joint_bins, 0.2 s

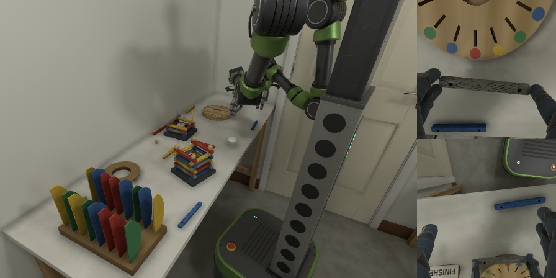R joints 13 -20 136 -36 -95 -125, 322 -345 902, 0 0 -100, -20 98 0, 126, tips 0 -75 145, 12 74 147, -12 74 147. L joints -51 31 62 21 -59 145, 458 -291 837, 0 0 -100, 17 -98 0, 117, tips 0 67 146, 12 -68 147, -12 -67 147. Torso joints 635. Base. Camera -204 877 1381, 52 -70 -50, -78 -62 5

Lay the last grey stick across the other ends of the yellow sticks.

128 128 128 128 128 128 255 128 128 128 128 128 128 128 128 128 142 110 166 133 105 125 208 128 128 128 128 128 128 128 128 128 128 128 128 128
